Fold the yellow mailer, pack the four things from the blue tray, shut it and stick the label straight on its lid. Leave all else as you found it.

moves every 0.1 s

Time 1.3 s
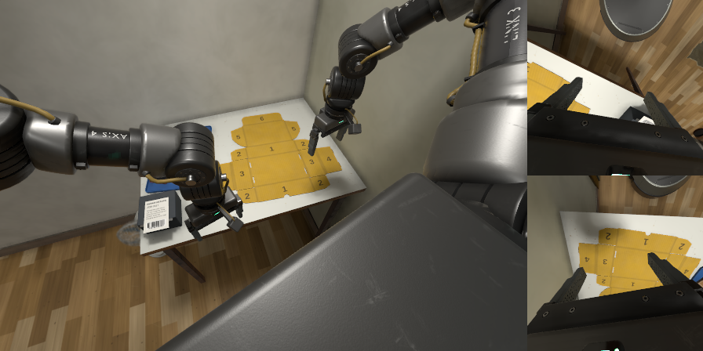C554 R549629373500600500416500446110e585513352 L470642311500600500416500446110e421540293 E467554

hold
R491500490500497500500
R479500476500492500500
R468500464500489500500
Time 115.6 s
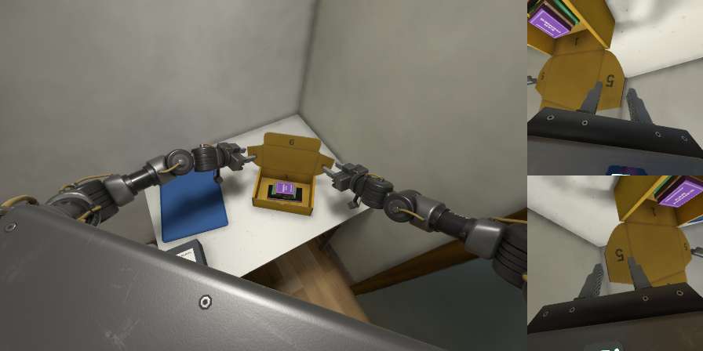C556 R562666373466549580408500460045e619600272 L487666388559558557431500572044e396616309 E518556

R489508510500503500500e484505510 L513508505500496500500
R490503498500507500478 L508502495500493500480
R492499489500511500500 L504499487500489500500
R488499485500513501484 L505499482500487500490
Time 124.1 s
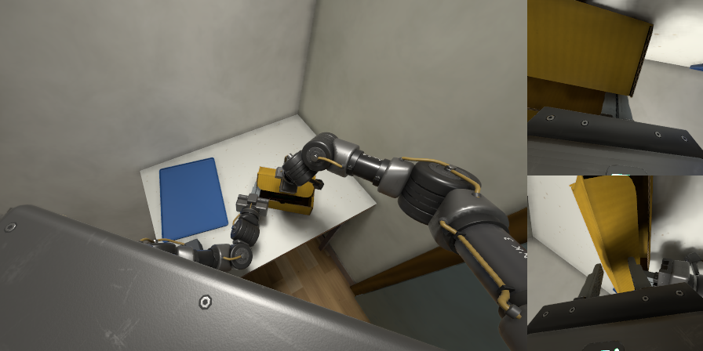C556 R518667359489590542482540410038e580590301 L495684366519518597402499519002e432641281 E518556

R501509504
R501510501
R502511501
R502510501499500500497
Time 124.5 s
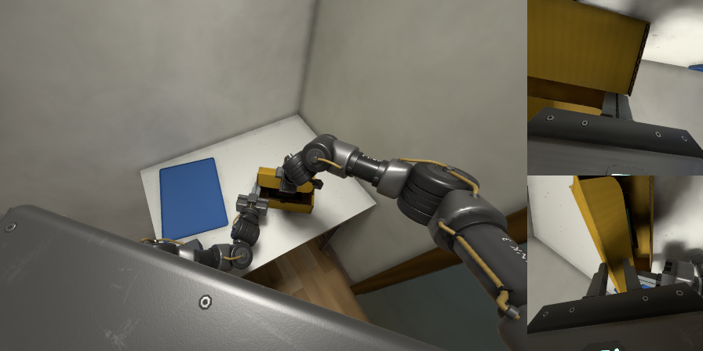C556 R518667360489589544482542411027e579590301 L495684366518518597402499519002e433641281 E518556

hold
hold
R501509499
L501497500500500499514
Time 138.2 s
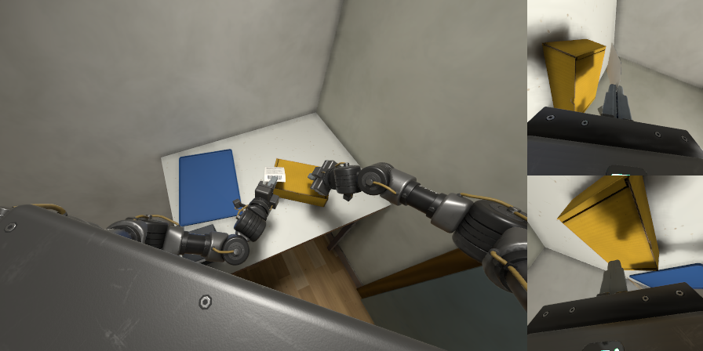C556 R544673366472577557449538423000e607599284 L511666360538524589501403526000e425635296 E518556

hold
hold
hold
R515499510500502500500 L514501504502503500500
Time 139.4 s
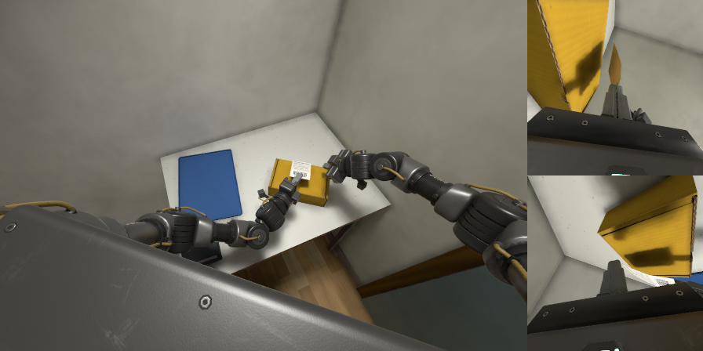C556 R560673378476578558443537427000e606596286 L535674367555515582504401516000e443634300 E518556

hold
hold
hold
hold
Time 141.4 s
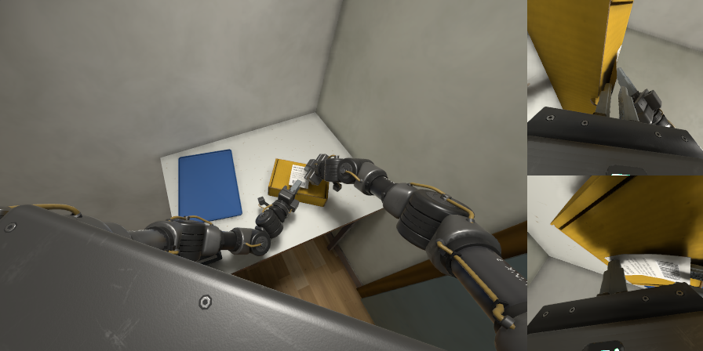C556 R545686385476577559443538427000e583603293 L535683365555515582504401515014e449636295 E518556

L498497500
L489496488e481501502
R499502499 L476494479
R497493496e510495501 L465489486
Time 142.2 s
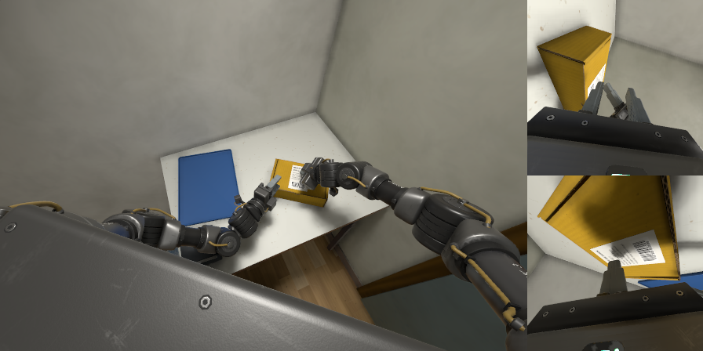C556 R538683376476578558443537427000e590603290 L512673362555516582504401516040e422633299 E518556

R493517490 L462481509
R498513499 L474488507
R500505500
R500493499
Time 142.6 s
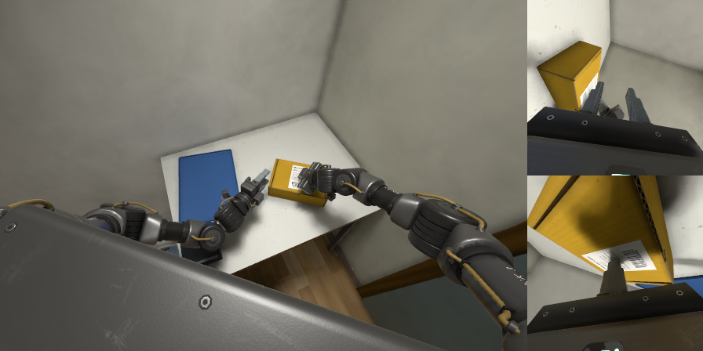C556 R538686375476578558443537427000e589605288 L504669365555515582504401516040e412628302 E518556

R499485494
R497487482
R493497470e519504488
R494511475
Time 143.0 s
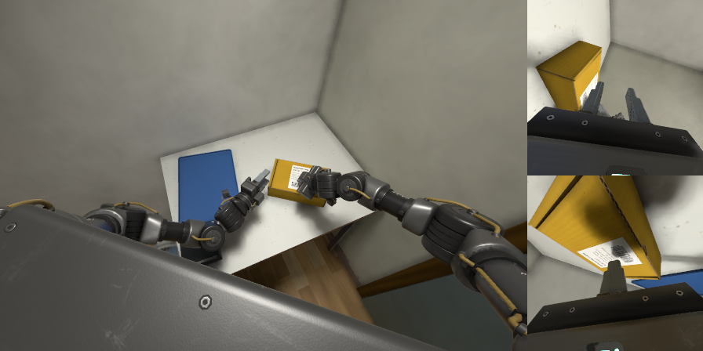C556 R535683367476578558443537427000e595606285 L504669365555515582504401516040e412629301 E518556

R498517490
R500515499
R500504501
R505488499
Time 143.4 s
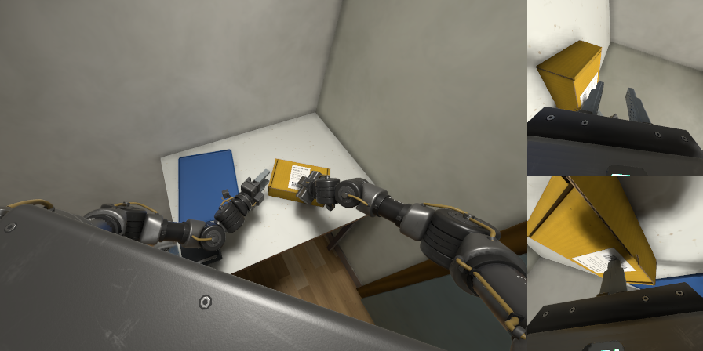C556 R535686366476578558443537427000e594608284 L504669365555515582504401516040e412629301 E518556

R512473498
R525465496
R534469491500500500540
R540473490e539481489
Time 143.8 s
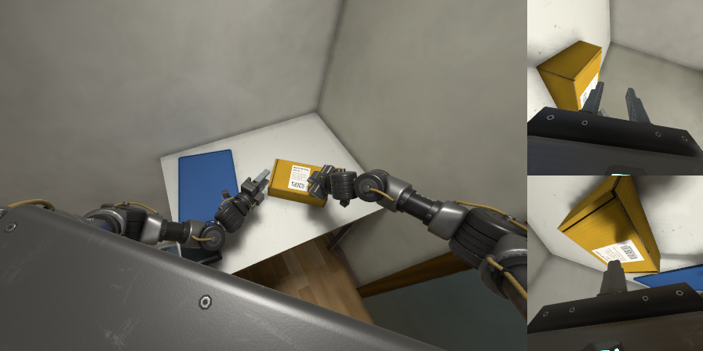C556 R546674363476578558443537427005e606603282 L504669365555515582504401516040e412629301 E518556

R540474490e538480488
R540474492e536480486
R536477492e531482486
R524484495
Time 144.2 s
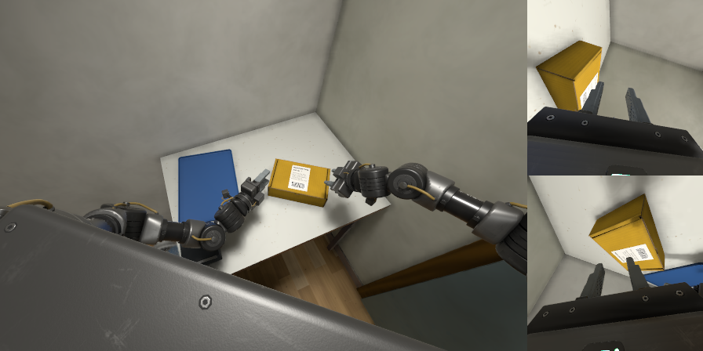C556 R561664359476578558443537427040e620595276 L504669365555515582504401516040e412629301 E518556

hold
hold
hold
hold
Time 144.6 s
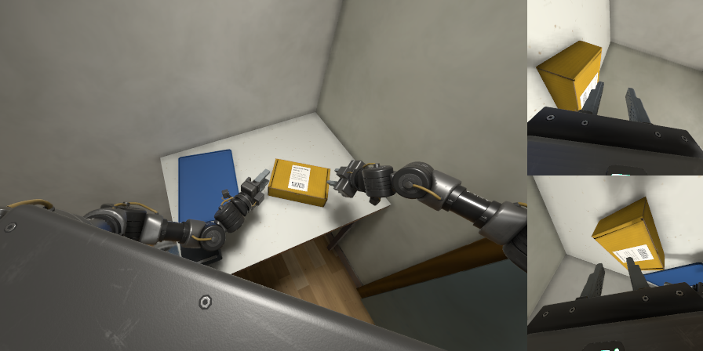C556 R562664359476578558443537427040e622593275 L504669365555515582504401516040e412629301 E518556

hold
hold
hold
hold
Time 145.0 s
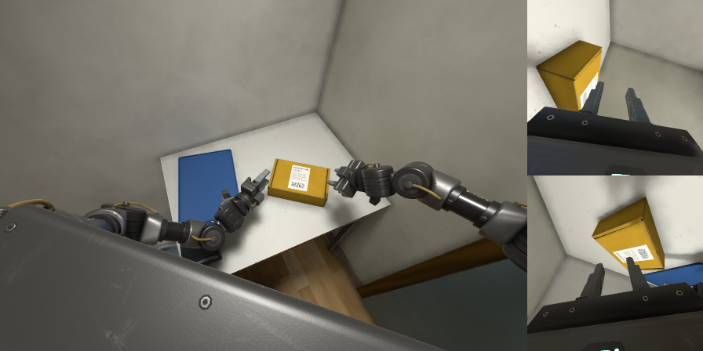C556 R562664359476578558443537427040e622593275 L503669365555515582504401516040e411629301 E518556

hold
hold
hold
hold
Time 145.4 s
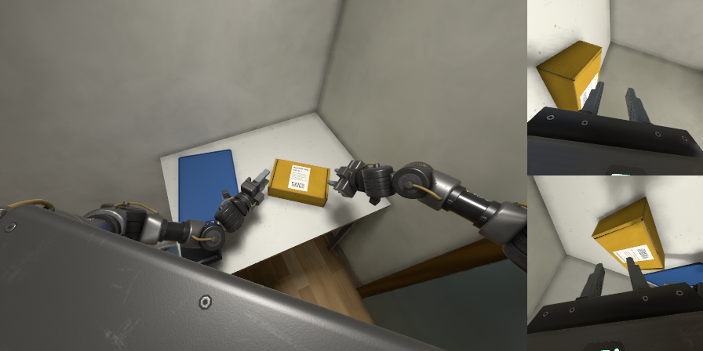C556 R562664359476578558443537427040e622593275 L504669365555515582504401516040e412629301 E518556

hold
hold
hold
hold
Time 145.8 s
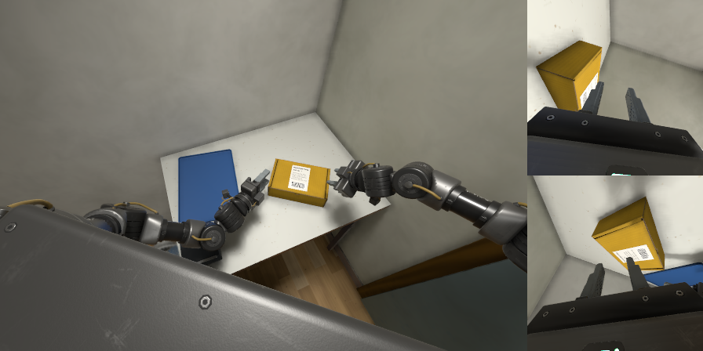C556 R562664359476578558443537427040e622593275 L504669365555515582504401516040e412629301 E518556

done
